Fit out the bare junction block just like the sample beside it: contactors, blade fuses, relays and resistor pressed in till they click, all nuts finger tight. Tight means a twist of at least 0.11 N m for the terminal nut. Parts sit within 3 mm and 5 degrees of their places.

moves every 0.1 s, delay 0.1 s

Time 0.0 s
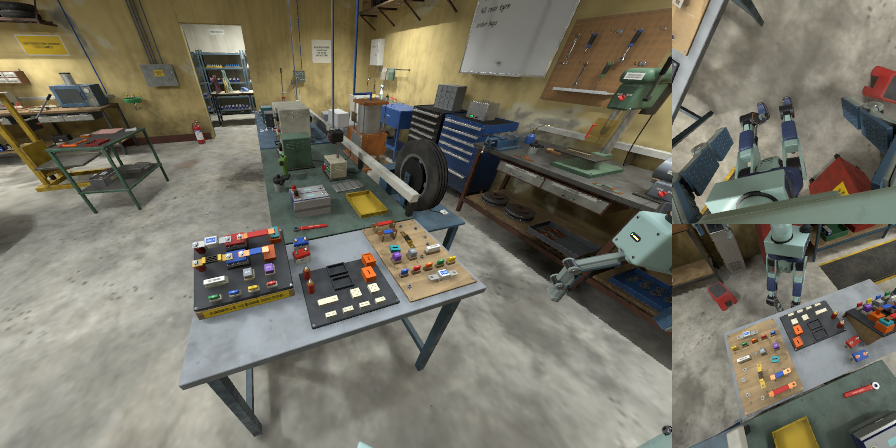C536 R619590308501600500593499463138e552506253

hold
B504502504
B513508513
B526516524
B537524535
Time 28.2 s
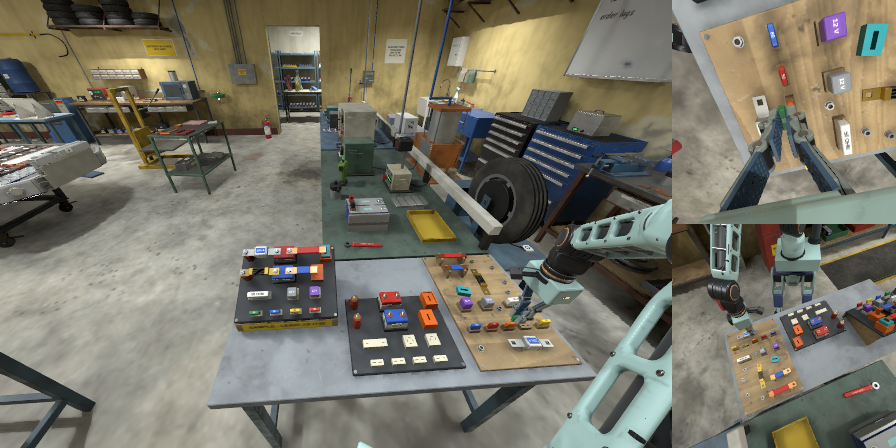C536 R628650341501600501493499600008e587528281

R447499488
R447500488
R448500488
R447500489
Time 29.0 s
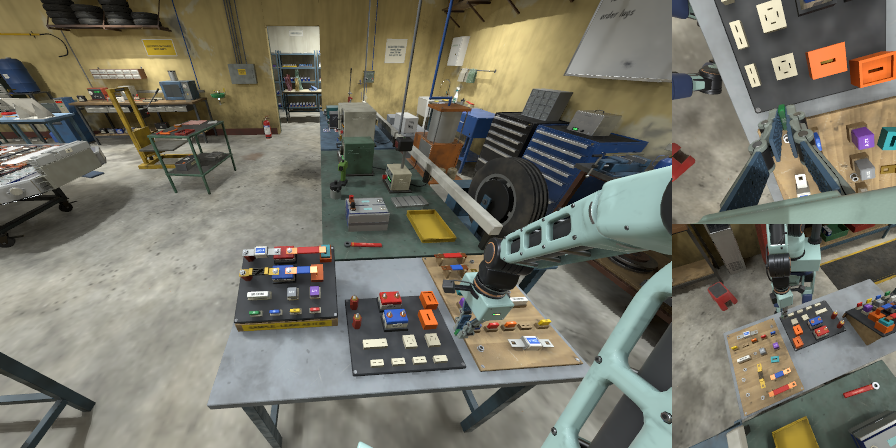C536 R581650331501600501493499600008e565514274

R447500489
R448500489
R448500488
R448500488
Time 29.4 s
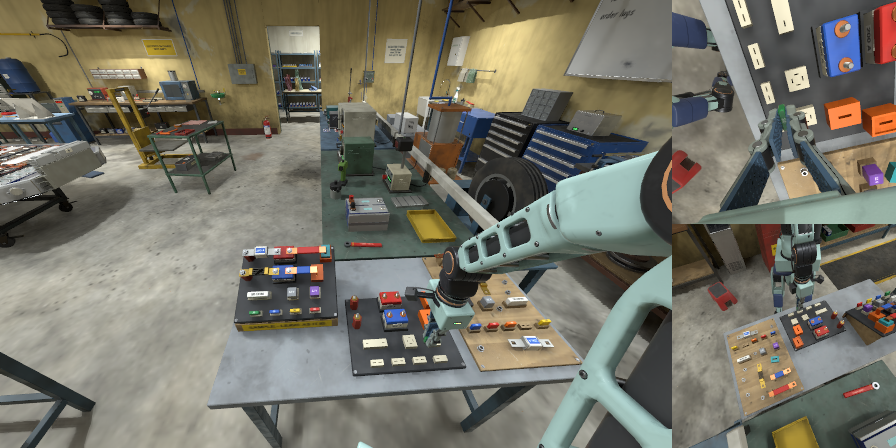C536 R561650326501600501493499600008e557512271

R447502488
R448504489
R454510491
R460516491
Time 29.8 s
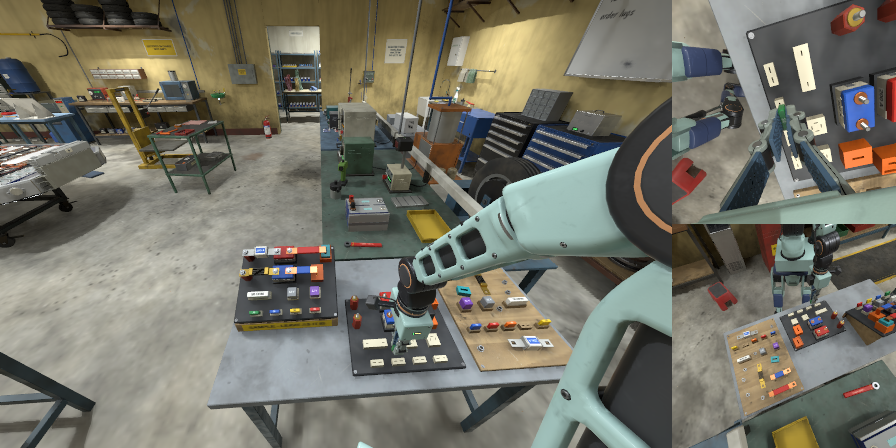C536 R538651321501600501493499600008e549510270

R475518495
R489516497
R497511499500501501500
R499505500
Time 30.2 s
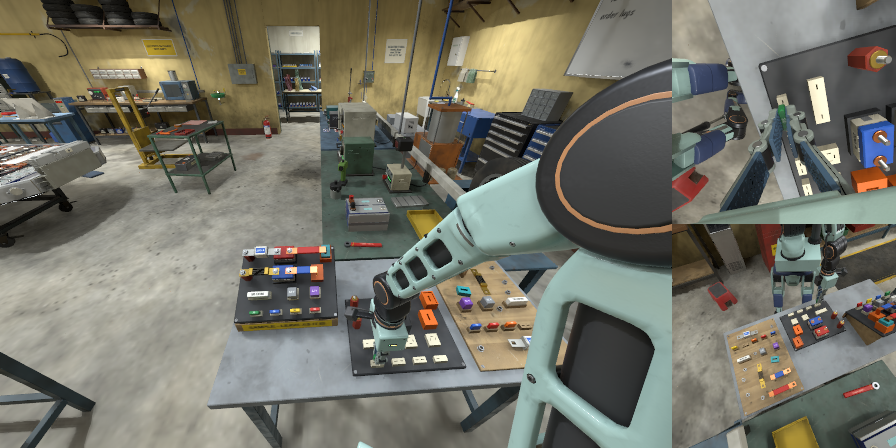C536 R529659319500600501493499600008e545512277

R500502500
hold
hold
hold
R500501500
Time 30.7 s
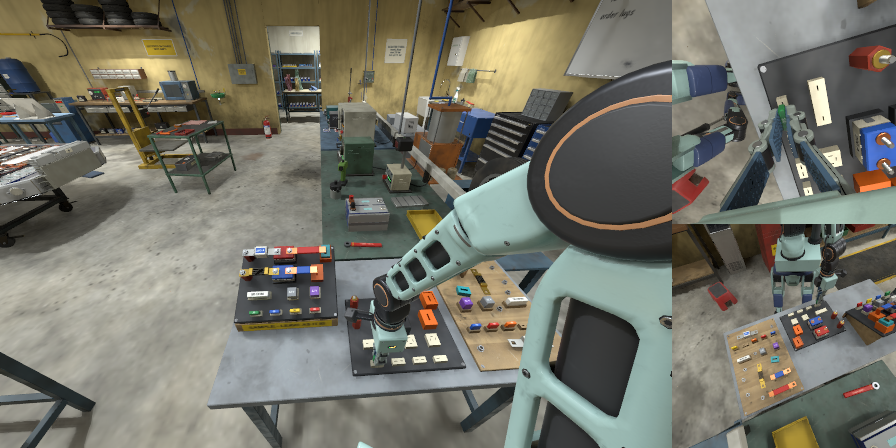C536 R529659319500600501493499600008e545513278

R500502500501500500500
R500503500
R500503500
R500504500
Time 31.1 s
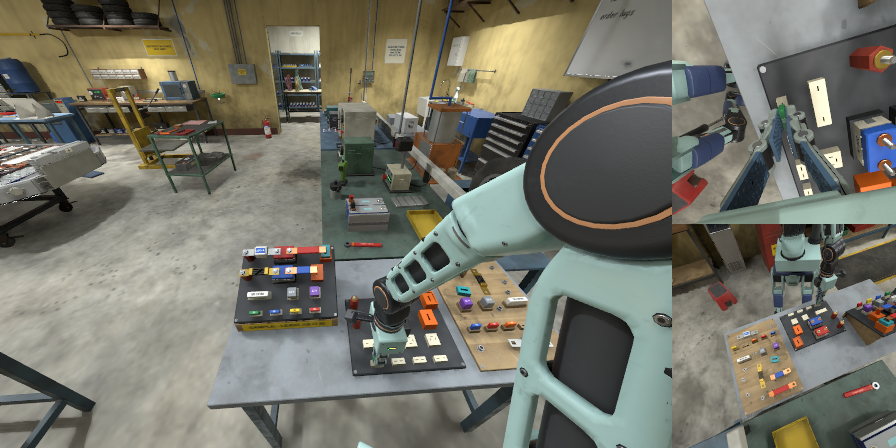C536 R529660319500600502493498600008e545513279

R500504500
hold
hold
R501505500
R501509500
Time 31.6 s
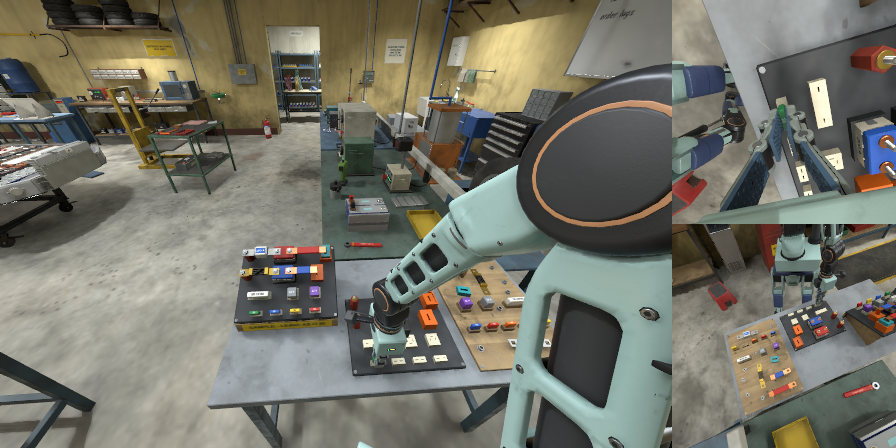C536 R529661319500600502493498600008e545514280

R500510500
R500510500
hold
hold
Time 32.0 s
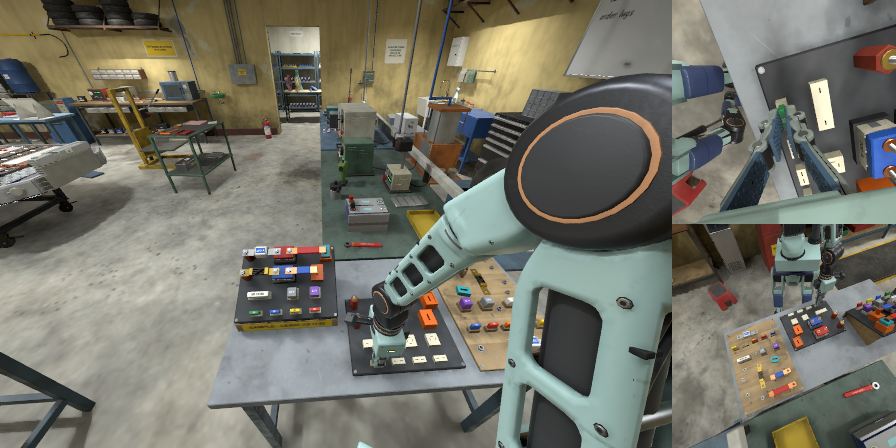C536 R529663319500600502493498600008e544515282

R500503500
R500500500
R500499499
R500498499
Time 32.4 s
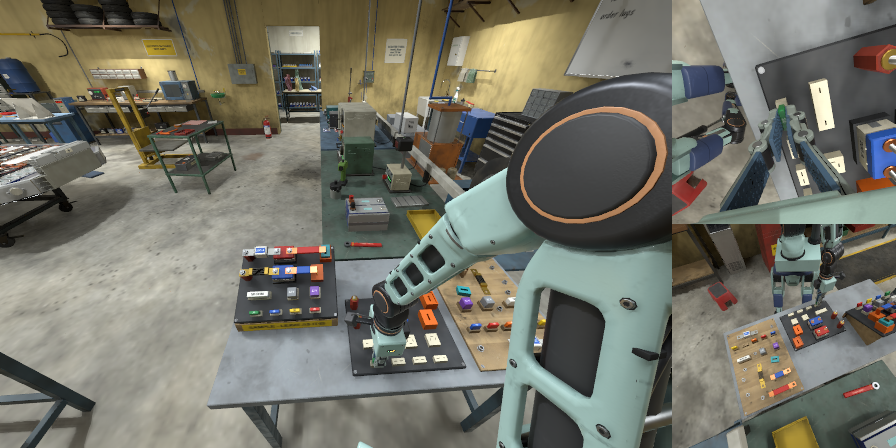C536 R529663319500600502493498600008e544515282

hold
hold
R500498500500500500511
hold
hold
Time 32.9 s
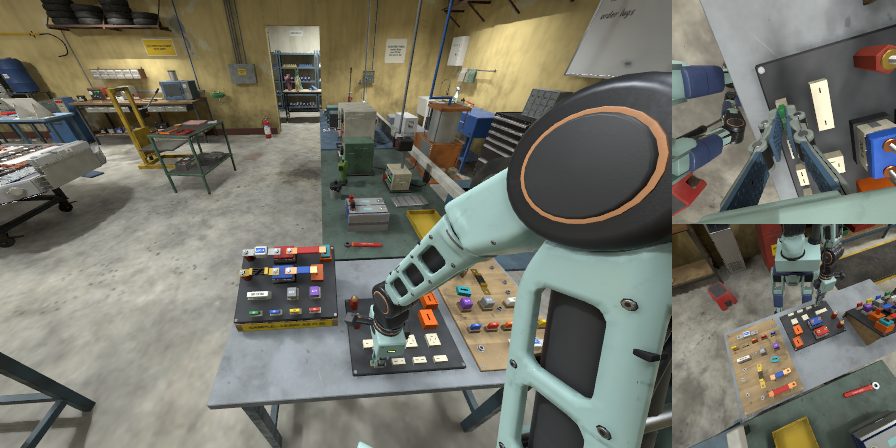C536 R529663319500600502493498600010e544515281

R500500500
hold
hold
R500488500499500500500
R503476501499500500506e501489476
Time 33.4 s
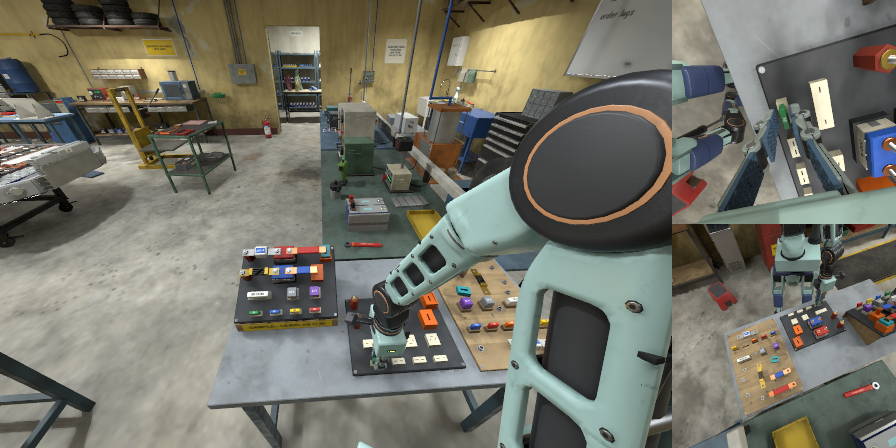C536 R529663319500600502493498600019e544514281

R518472505
R534476510
R546487515
R552496516
